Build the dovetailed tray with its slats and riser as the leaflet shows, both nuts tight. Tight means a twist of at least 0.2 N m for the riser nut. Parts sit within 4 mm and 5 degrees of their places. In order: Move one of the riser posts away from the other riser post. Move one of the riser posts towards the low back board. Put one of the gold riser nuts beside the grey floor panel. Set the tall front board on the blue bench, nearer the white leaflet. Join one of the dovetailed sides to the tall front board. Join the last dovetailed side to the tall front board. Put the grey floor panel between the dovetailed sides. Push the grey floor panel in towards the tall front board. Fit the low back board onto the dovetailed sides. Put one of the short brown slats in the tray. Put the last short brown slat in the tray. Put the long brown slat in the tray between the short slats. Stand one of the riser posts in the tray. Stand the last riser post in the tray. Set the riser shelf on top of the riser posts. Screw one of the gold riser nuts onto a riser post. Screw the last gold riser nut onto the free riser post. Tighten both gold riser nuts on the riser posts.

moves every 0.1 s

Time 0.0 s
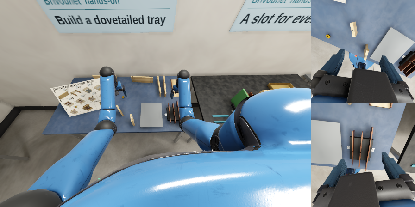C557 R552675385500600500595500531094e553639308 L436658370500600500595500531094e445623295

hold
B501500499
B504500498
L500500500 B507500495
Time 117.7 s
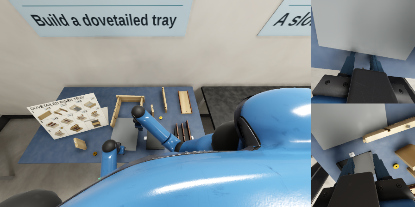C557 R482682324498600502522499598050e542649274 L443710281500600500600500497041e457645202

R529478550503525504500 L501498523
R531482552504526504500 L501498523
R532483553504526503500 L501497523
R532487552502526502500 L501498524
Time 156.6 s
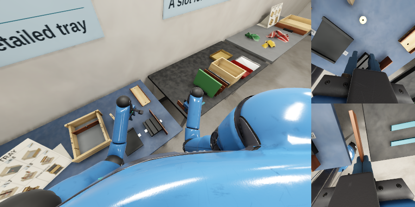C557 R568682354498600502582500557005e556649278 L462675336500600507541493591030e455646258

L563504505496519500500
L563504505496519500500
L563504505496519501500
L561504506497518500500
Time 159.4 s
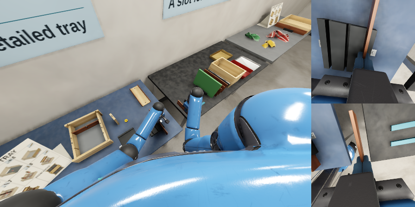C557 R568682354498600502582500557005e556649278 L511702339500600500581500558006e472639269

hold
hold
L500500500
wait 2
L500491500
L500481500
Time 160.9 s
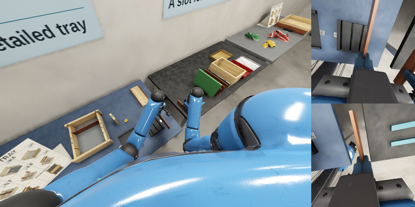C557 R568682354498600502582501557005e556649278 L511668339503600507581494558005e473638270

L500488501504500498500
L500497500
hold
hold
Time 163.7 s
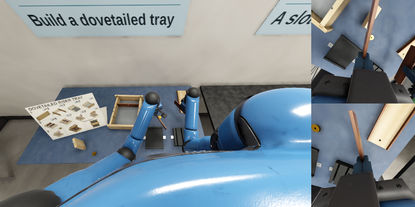C558 R559679354499600506578497563005e555649276 L503665337506599513583487554005e469641266

R445482500506487500500 L448500484506508499500
R439480499507485501500 L442501481505509500500
R437480500507485502500 L440502481505509502500
R437480501506485502500 L439502481504509504500
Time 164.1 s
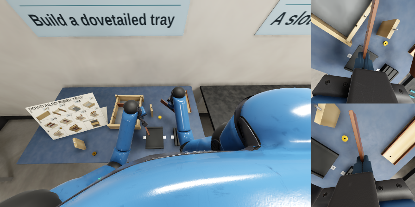C557 R533671355496599516562490578005e552649276 L478665329508597521590484541005e458647252

R437481500505484503500 L439501481503509505500
R436488499503484502500 L439501481503509506500
R435494499500484501500 L439502481502509507500
R434499498498484500500 L438502480501508507500
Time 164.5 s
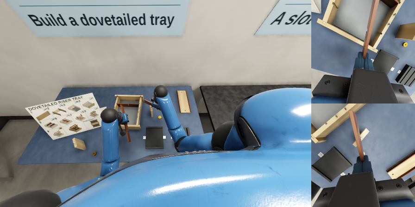C557 R504666354490598517541489590005e545648282 L451666320504597524596490527005e451650239

R434502498496484498500 L438502480501508508500
R434503498495484497500 L438502480500508509500
R435503497494484496500 L437501480498508509500
R439503497493485494500 L437501480497508509500
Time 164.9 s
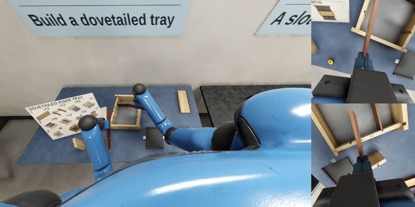C557 R475668352494600506518495598005e530642292 L423667311495597523599501514005e451650233

R443503497493486494500 L438501480497508508500
R456502498495489496500 L440502481496508507500
R470501499498492498500 L445502482495508507500
R486500500499496499500 L458500485496506505500
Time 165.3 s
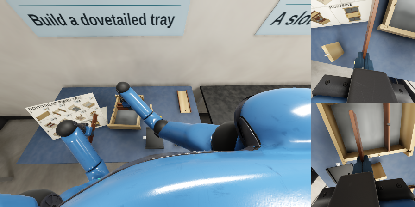C557 R458669351500600500503500600005e516634300 L399668302489598518599511502005e449650236

R497499500 L472499490497503504500
L486499496
R501499500 L496499499500501501500
hold
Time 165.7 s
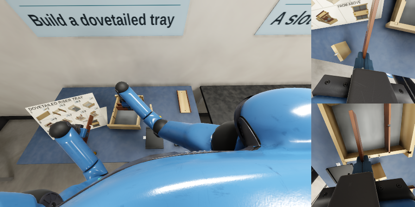C557 R458669351500600500502500600005e515633300 L393667301487598517599514500005e446649238

L500500500500500500500
hold
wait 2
R500499500
hold
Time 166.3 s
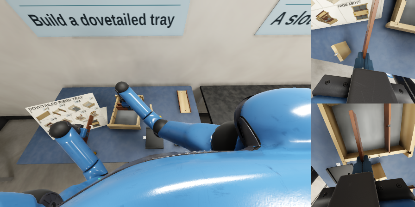C557 R458669351500600500503500600005e515633300 L393668301487598517599514500005e446649238

hold
hold
R493505497
R485511494
R478517491
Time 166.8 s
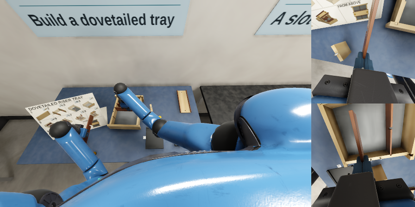C557 R454671350500600499503501600005e513632300 L393668301487598517599514500005e446649238

R474522489
R475522490
R481520492
R489517495
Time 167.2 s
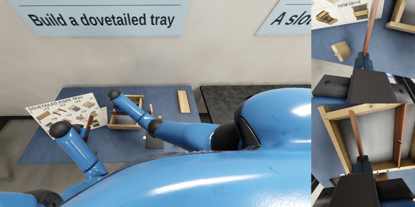C557 R444681346501600499502501600005e508630299 L393668301487598517599514500005e446649238

R496513498
R499507499
hold
R500500500
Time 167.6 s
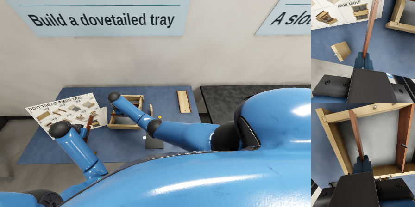C557 R443685345500600500502500600005e508629298 L393668301487598517599514500005e446649238

hold
hold
R500501500
R500503500
R500503500
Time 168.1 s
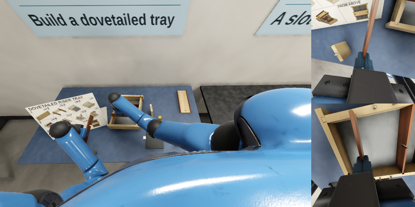C557 R443686346500600500502500600005e508629299 L393668301487598517599514500005e446649238

R500502500
R500502500
R501503500
hold
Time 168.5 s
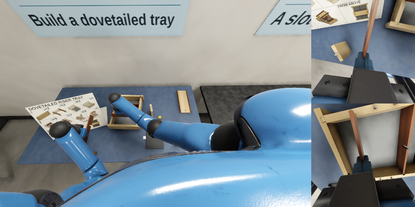C557 R443687346500600499502501600005e508629299 L393668301487598517599514500005e446649238

R500500500
hold
hold
R500506500
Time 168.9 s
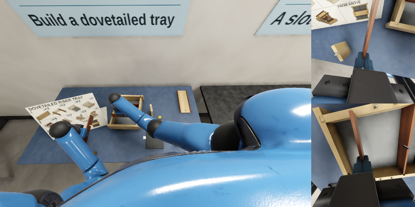C557 R443688346500600499502501600005e508629299 L393668301487598517599514500005e446649238

R500513500
R500517500
R500518500
R500518500
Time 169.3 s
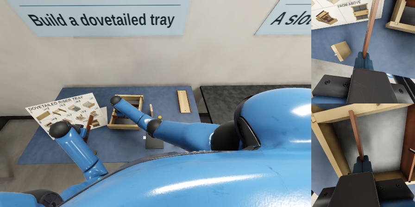C557 R443696345500600499502501600005e507629299 L393668301487598517599514500005e446649238

R501516500
R501512500
R500508500
R500504500
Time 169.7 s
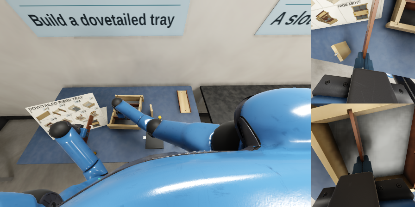C557 R443700346500600500502500600005e507628299 L393668301487598517599514500005e446649238

hold
hold
R500500500
hold
hold
hold
R500500500500500500525
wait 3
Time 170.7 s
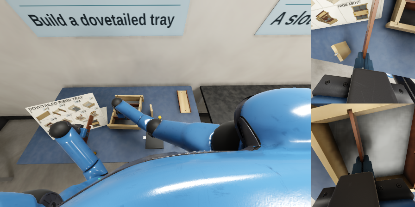C557 R443700346500600500502500600015e507628299 L393668301487598517599514500005e446649238

hold
hold
R500495500 L503499503
R500483500 L510499513
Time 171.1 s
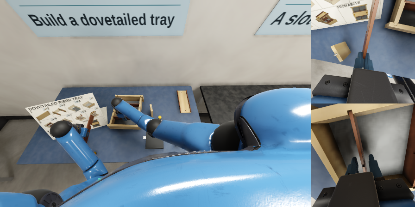C557 R443698346500600500502500600030e507628299 L394667302487598517599514500005e446649238

R506472501500504500520 L520500526
R518464505500513500500 L531500539500500499500
R532463511500524500500 L538499548500500497500
R548469516500535500500 L542499552500501496500
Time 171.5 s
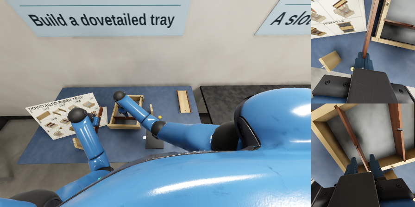C557 R450685348499600500522500598034e513633298 L406668318488598516599512500005e445648246

R558476519499543499500 L543500553499501496500
R561479520499545499500 L543500552498500496500
R560481520500545500500 L542499551497500495500
R558485519502545502500 L540499549495500495500
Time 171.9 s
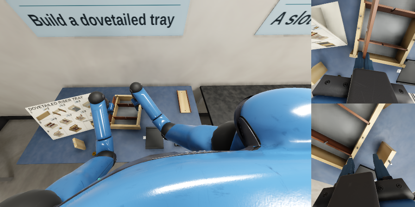C557 R479674358498600501583501556050e526639298 L427668343495599512600505499005e444644263

R552490517503540503500 L536499543494500495500
R540495514502530502500 L527499532495501496500
R526498509501519501500 L516499520497501498500
R511499503501509500500 L506499508499500499500
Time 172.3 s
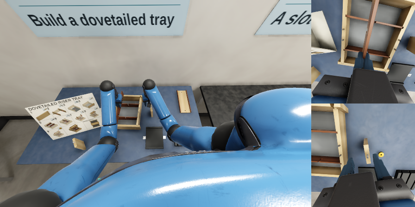C558 R494672363496600505598503519050e534642296 L437668356499600505600501498005e446636278

hold
hold
hold
L505510504499500500500
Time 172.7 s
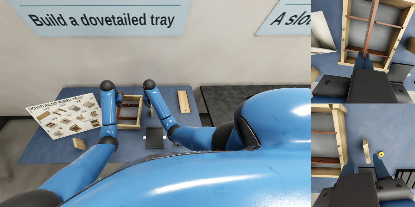C557 R494672363496600505598503519050e535642296 L437668356499600505600501498005e446636279

R501500501 L511522509498500500500
L514530512498500500500
L513533512499500499500
L508528508
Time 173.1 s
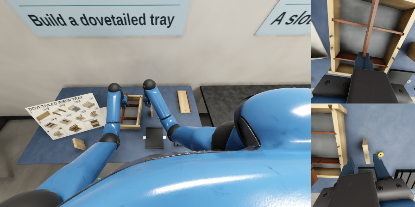C558 R494672363496600505598503519050e535642296 L442682361500600501600500498005e448635281

L504520503500500500500
L502510500
hold
hold
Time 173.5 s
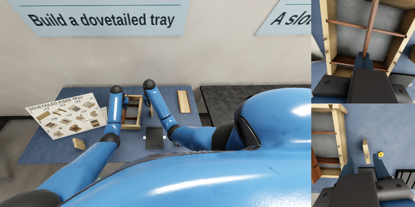C557 R494672363496600505598503519050e535642296 L443686361500600501600500498005e448635281

L500500500
hold
L500501500
L500503500
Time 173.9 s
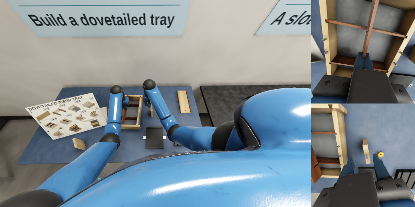C557 R494672363496600505598503519050e535642296 L443686361500600501600500498005e448635281

L500503500
L500502500
L500502500499500500500
L500502500
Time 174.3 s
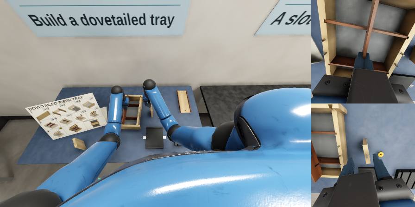C557 R494672363496600505598503519050e535642296 L443688362500600501600500498005e448634282

L500501500
hold
hold
L500504499
L500509499
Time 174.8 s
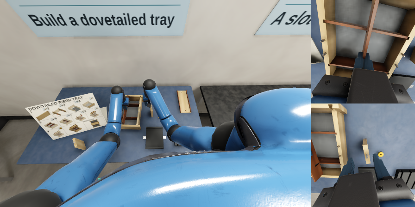C557 R494672363496600505598503519050e535642296 L443688362500600501600500498005e448634282

L500511500
L500509500
L500505500
hold
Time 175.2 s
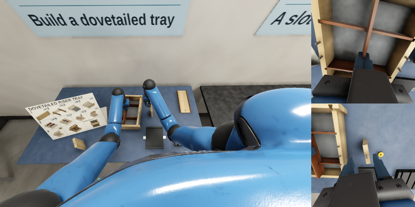C557 R494672363496600505598503519050e535642296 L443693361500600500600500498005e448634281

hold
hold
hold
L501499500500501500500
hold
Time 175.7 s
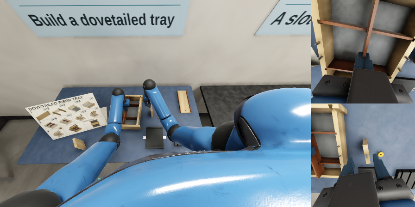C557 R494672363496600505598503519050e535642296 L443693362500600501600500497005e448635281

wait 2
L500500499
hold
L500502500
L500502500
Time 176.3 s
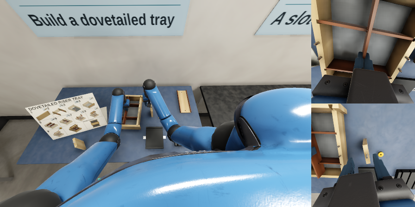C557 R494672363496600505598503519050e535642296 L443694362500600500600500497005e448635281

L500502500
L500502499
L500501499
hold
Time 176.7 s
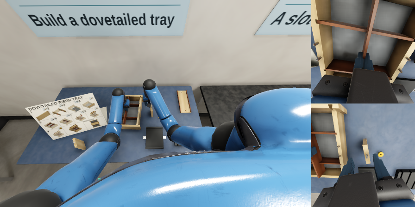C557 R494672363496600505598503519050e535642296 L443694361500600501600500497005e448635281

hold
L500501501
L500500503
L498500502
L497499500
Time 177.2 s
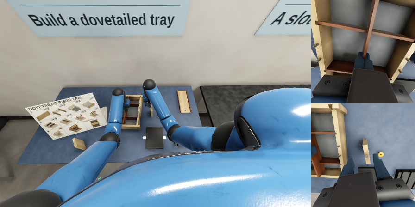C557 R494672363496600505598503519050e535642296 L443694362500600500600500497005e448634282

L498499497
L499499496
L500500496
L502500497
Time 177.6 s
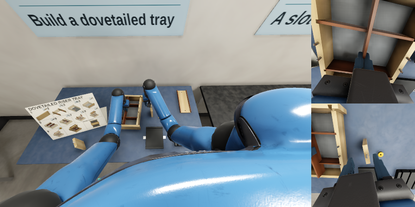C557 R494672363496600505598503519050e535642296 L443694361500600501600500497005e448635281

L503500498
L504500500
L503500501
L502499502
